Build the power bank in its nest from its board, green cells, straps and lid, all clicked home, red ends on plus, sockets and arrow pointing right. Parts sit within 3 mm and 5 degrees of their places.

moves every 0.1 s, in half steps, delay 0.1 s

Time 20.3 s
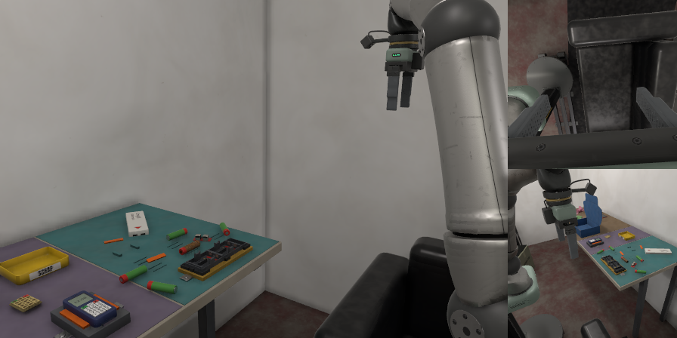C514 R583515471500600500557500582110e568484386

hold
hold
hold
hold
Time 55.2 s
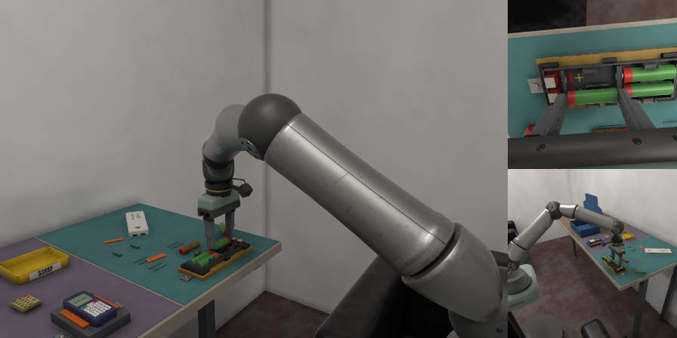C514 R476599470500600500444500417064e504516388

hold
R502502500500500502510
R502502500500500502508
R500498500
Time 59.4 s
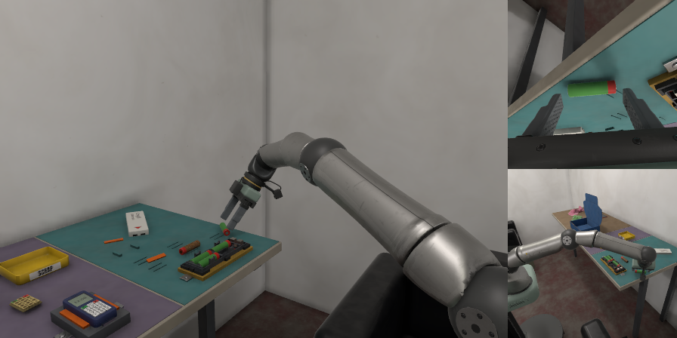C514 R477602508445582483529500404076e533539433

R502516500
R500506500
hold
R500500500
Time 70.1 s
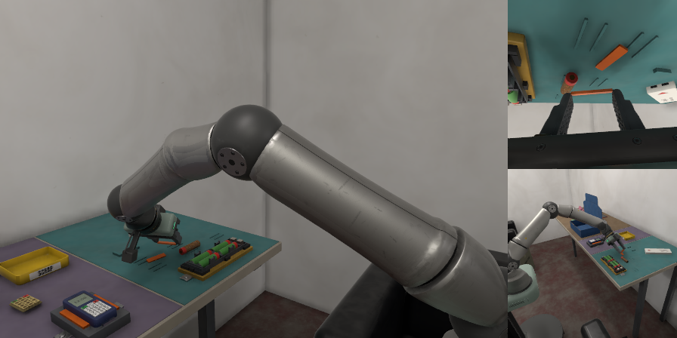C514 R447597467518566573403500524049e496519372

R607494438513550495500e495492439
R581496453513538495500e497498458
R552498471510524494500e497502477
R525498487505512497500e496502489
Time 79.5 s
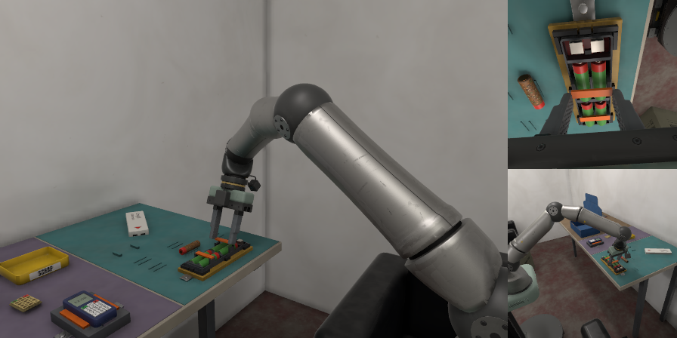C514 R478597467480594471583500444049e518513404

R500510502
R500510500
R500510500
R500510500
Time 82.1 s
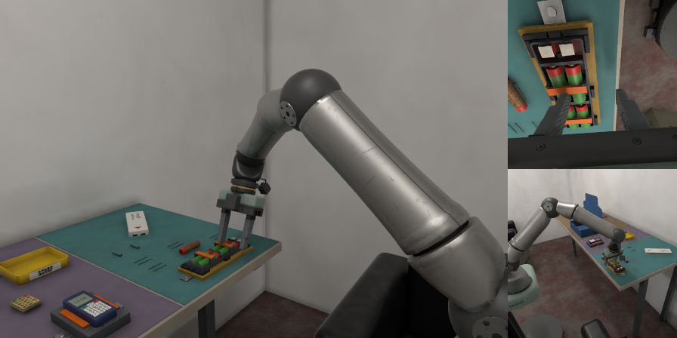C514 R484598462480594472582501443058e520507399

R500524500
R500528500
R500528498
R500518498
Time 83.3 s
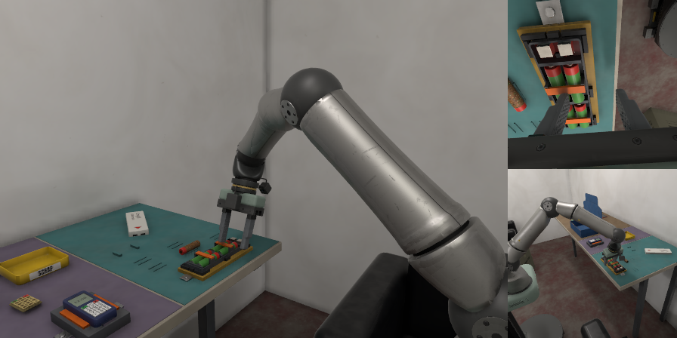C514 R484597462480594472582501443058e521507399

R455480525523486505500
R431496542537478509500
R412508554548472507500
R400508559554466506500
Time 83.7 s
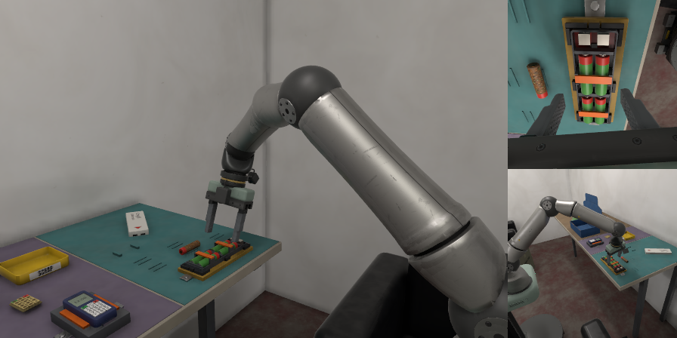C514 R475594468478597486587513453070e519506397

R395510562559464503500
R397510565560466499500e450540478
R395508562560468497500e443552481
R395508562561468494500
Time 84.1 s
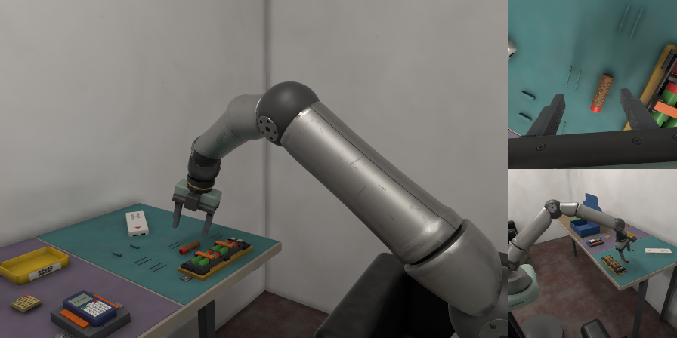C514 R452596481475594521595528487070e510513394

R395504562562468490500
R395504562560472487500
R402504560557476484500
R410502553553478483500
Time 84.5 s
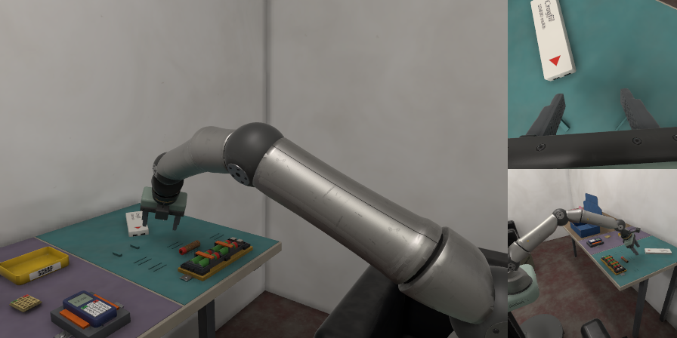C514 R429597494472579554596519521070e497530391

R432502538540484487500
R458502521526490494500
R481500510513494497500
R493500503504498499500
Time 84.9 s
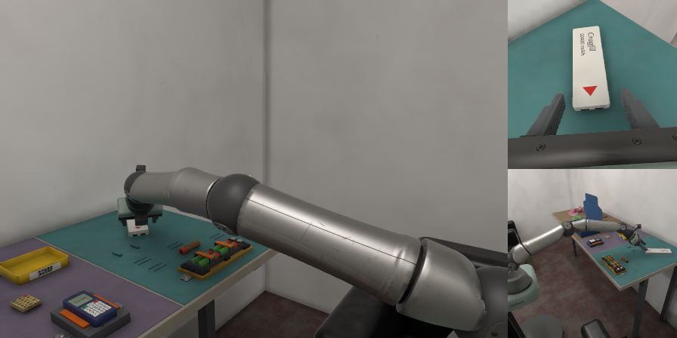C514 R415597502472564571594502535070e491549394

hold
hold
R497514514
R493526523502500500500
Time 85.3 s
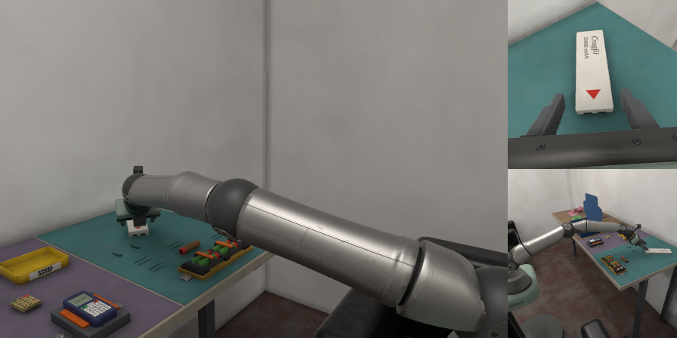C514 R414597503471562573593500536070e491550394

R496532519
R497524503
R500520500
R500516500
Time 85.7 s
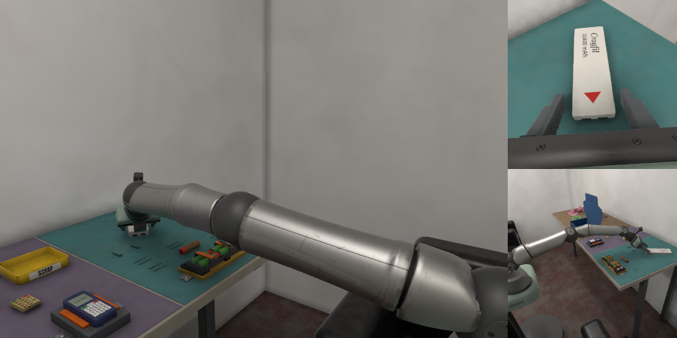C514 R412603506471561574593500536070e492557399

R500508500
hold
hold
hold
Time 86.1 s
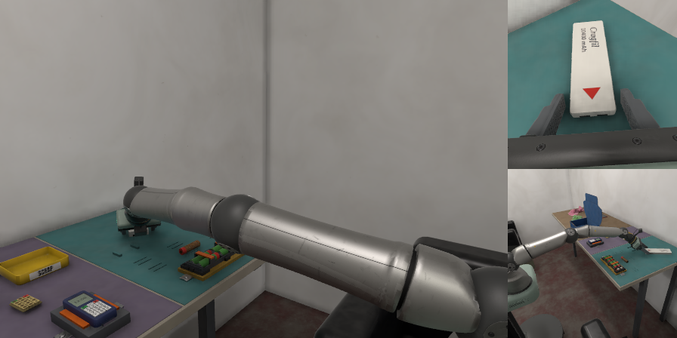C514 R413605506471561574593500536070e492558399

R500500500500500500460
R500500500500500500460
R500500500500500500460
R500500500500500500490
R504486501500496500490
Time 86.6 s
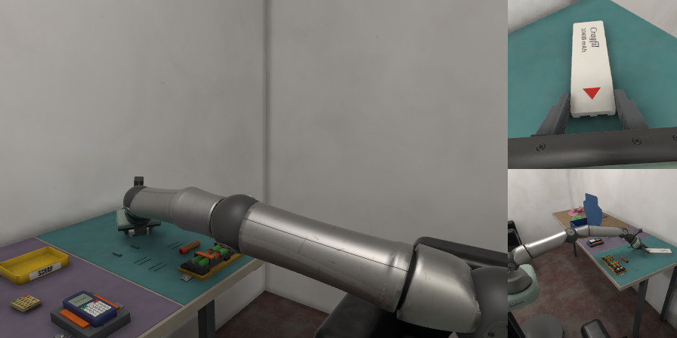C514 R412605506471561574593500536055e492558399

R511466498500490500490
R524462493498480500500
R536476488498468500500
R543488483500460500500
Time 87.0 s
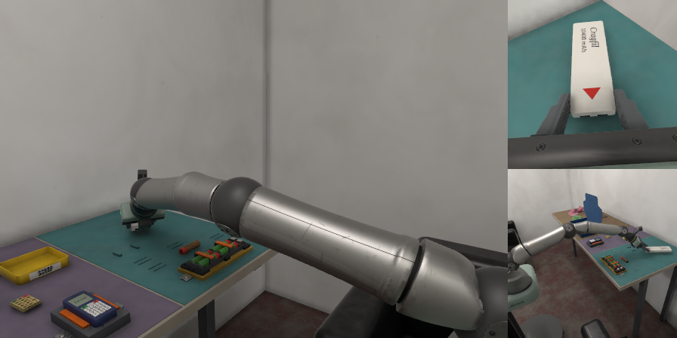C514 R415599506465561571590500544055e493547396

R542492479500458500500e591394558
R540494478498458500500e610420577
R539494480498458500500e621444587
R539494482498458502500e623468588
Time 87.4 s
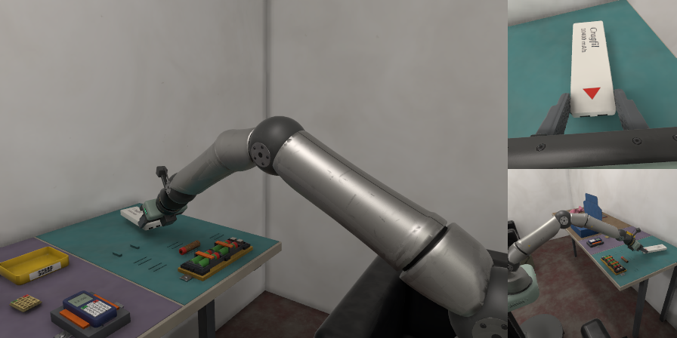C514 R423598502448561559575500566055e511524407

R541494483500458502500e619488581
R552496479500450500500e624502578
R565494474498438500500e629516573
R579492471498430502500e623528563
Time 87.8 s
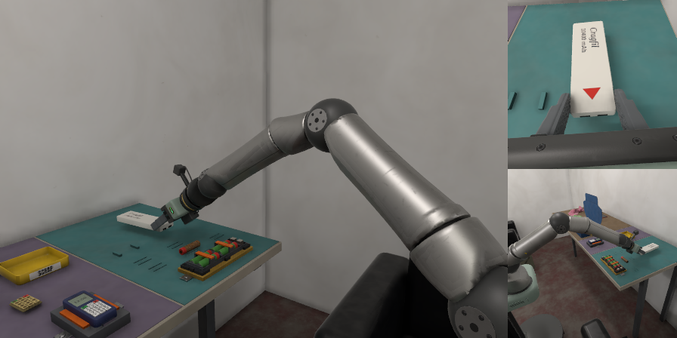C514 R434597496430562536545499589055e537519424

R592494464498422502500e606538555
R604494458498414502500e582544544
R612496458498410502500e553552537
R616498459498408502500
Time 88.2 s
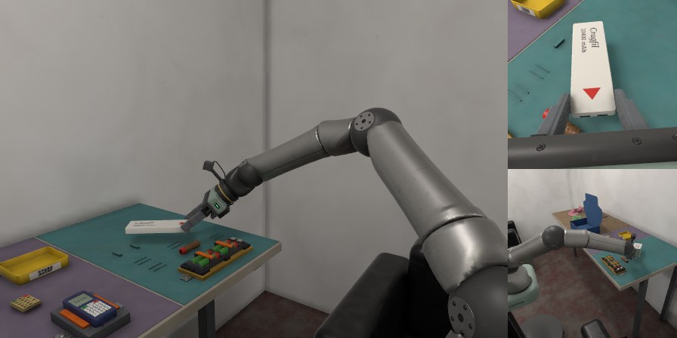C514 R453594488422562491488499599055e560526436

R616498461498412500500
R611500464497420497500
R584502474497438497500
R555504486497460497500
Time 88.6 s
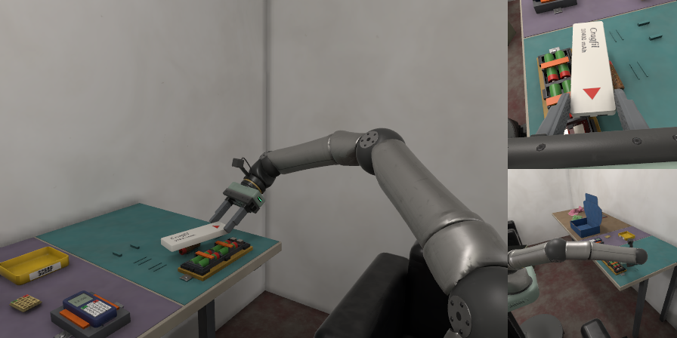C514 R477593479443561445430499571055e563536441

R528504492498480498500
hold
hold
R502502500
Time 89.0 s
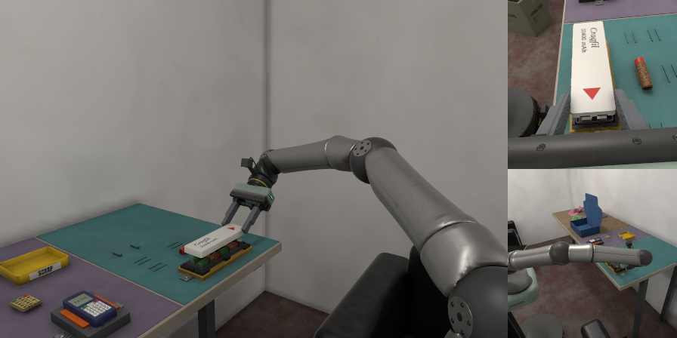C514 R484593477455561435417499556055e561540442

R502502500
R500508500
R500514500
R500514500498500500500
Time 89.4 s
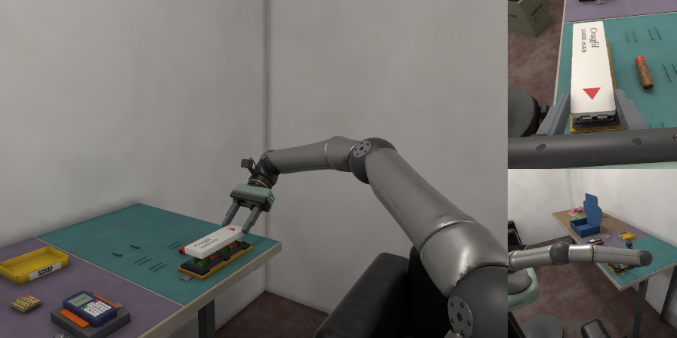C514 R484594477455561435417500556055e561541442

R500510500
R498508500
R500506500
hold
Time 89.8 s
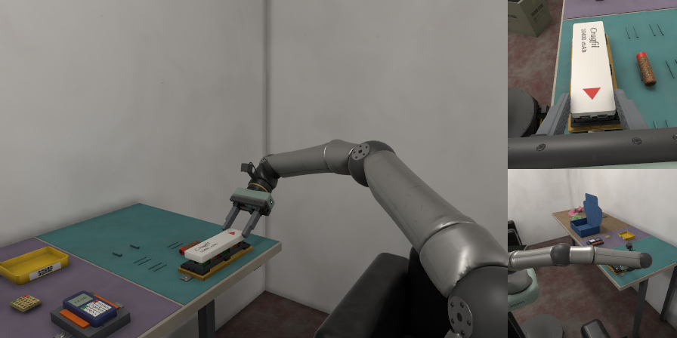C514 R484596477455561434417500557055e561542443

R502502498
R500504500
R500504502
hold
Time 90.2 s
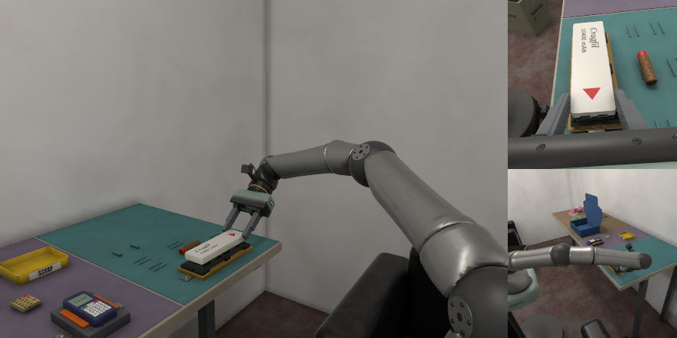C514 R484597477455561434418500557055e561542443

hold
hold
R500504500
R500508500
R500510500
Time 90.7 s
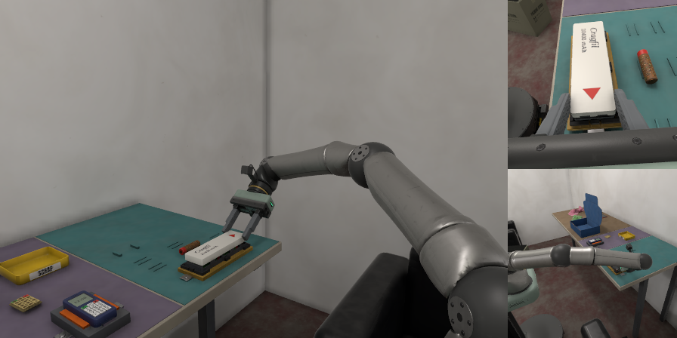C514 R484598477455561434417500556055e561543443

R500508500
R500506500
hold
hold
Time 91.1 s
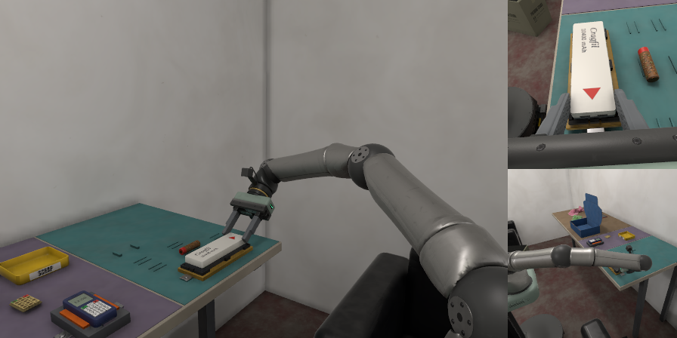C514 R484599477455560434417500556055e561544443

R500502500500500498511
hold
hold
hold
R497490495502500500500
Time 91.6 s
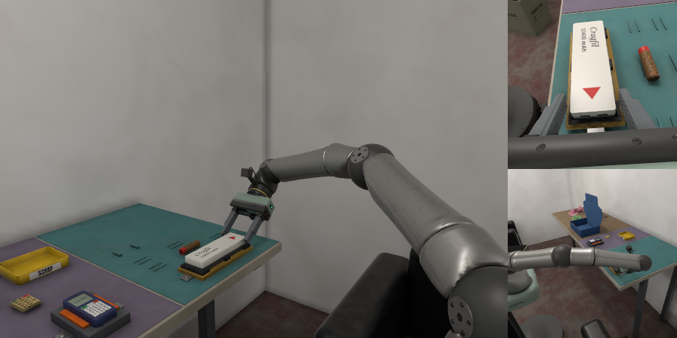C514 R484600477456561434417501556066e560544443

R494472490504500499500
R482468481512500491500
R461484473527500482500
R442498466537500474500
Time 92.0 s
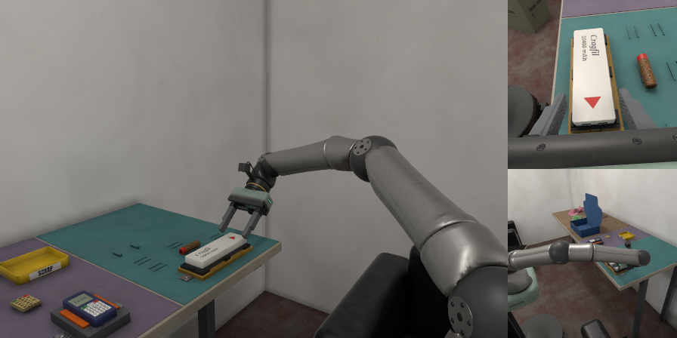C514 R483595475457565437418500557066e560537441

R431504468540500470500
R438508475536500476500
R457510484529500482500
R479512493517500488500
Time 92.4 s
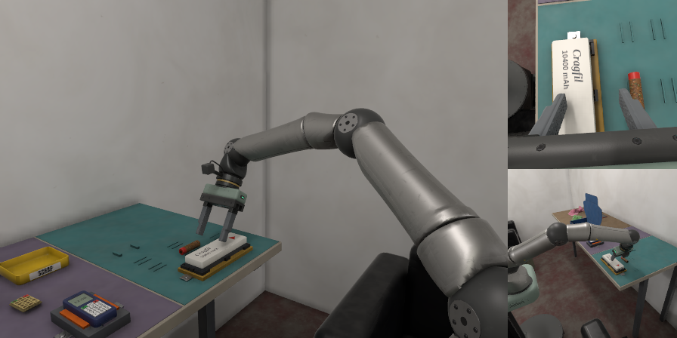C514 R469596468472587459417501556066e549523432

R491516496
R498520500
R500526500
R500530500
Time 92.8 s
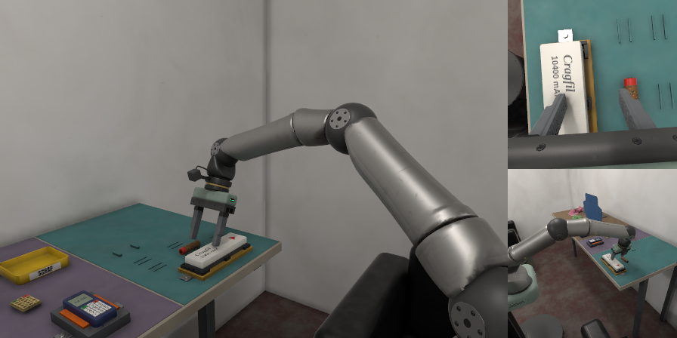C514 R466598467477591466418501557066e545522429

hold
R500516500
R500496500
R500486500
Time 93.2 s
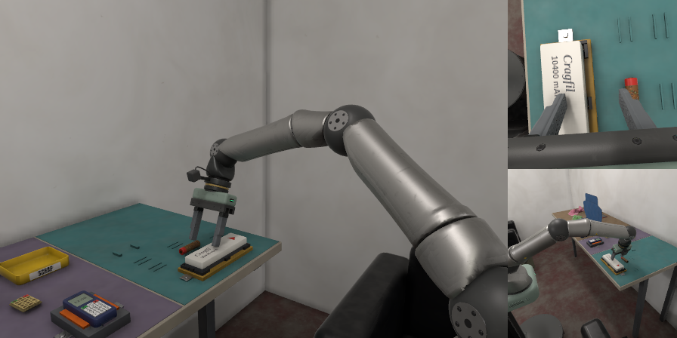C514 R466598467478591465418502557066e544523429

R500486500
R500494500502500502500
hold
hold
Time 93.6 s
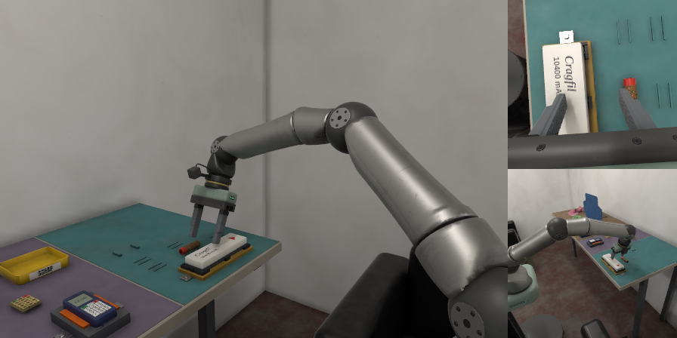C514 R466596467477591466418501557066e545521429

R500486500500500500540
R500470502500500500540
R503450505500500500523
R506436510
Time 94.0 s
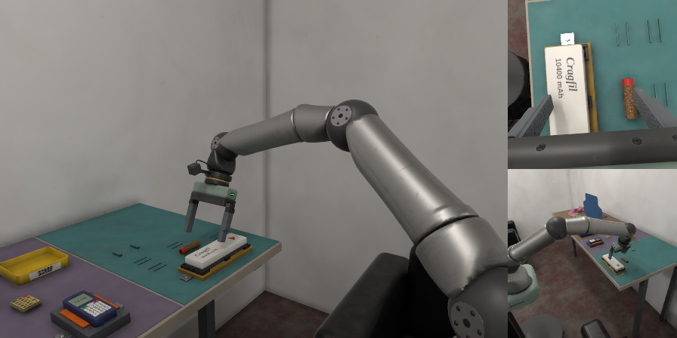C514 R466593467477591466418501557106e545520428

R509428512
R509432514
R508446512
R505466507
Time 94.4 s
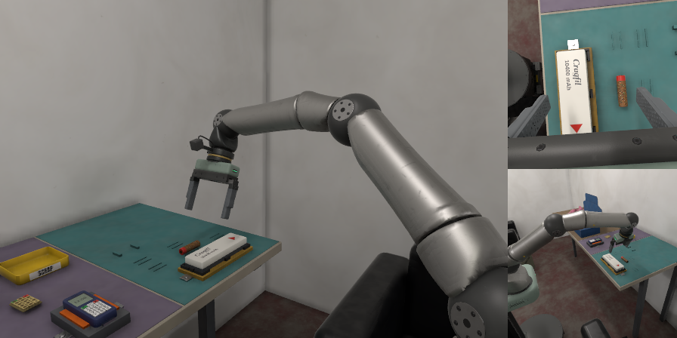C514 R468578470477591466418501557110e545517426

R502484502
hold
hold
hold
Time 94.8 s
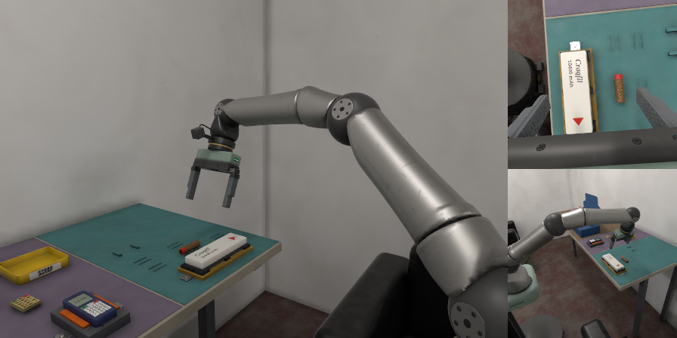C514 R468573470477591466418501557110e545517426

hold
hold
hold
hold
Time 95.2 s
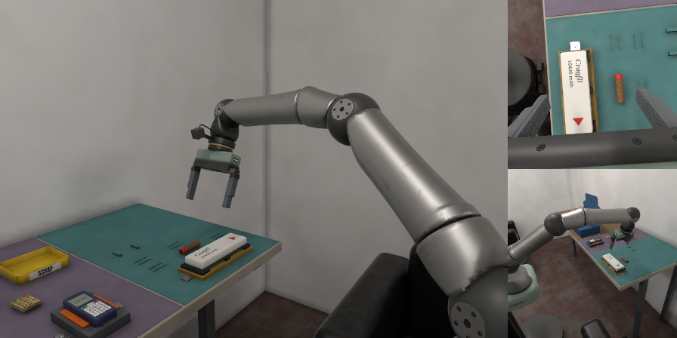C514 R468573470477591466418501557110e545517426

hold
hold
